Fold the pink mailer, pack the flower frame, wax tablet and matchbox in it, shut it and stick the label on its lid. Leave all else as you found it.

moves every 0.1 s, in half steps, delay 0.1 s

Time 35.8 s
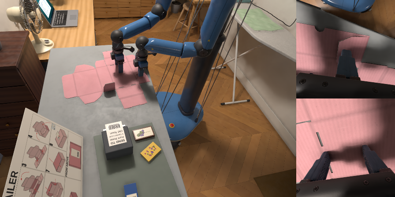C550 R463708489500600500537500407075e523633539 L500702468500600500536500407000e579639457

R427474543 L507452473
R414490555500500500460 L503458480499504498516
R409500559500500500469 L489476488498526501500
R408500557500500500462 L470494497501548504531
R408500557 L464502501504556505500
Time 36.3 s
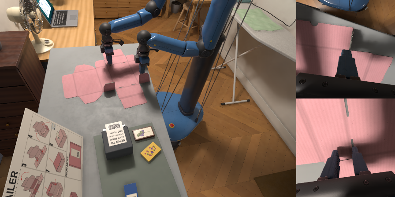C550 R444705502500600499537499407024e512629540 L500690461499600500528500404000e580639457

R414500552 L462504503504556505540
R447498533 L461504501502556506536
R484498512501502502500 L462502503502558506536
L465502503502558506500
L467506502502558506520
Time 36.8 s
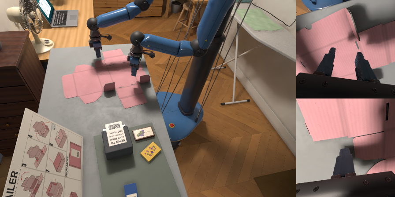C550 R426705512500600499536499407000e497621540 L490691462496600505474503404054e572639457

L467512502502558506500
L463518500502558506507
L466530497502558506500
L468540496502556506505
L468548496502556506500
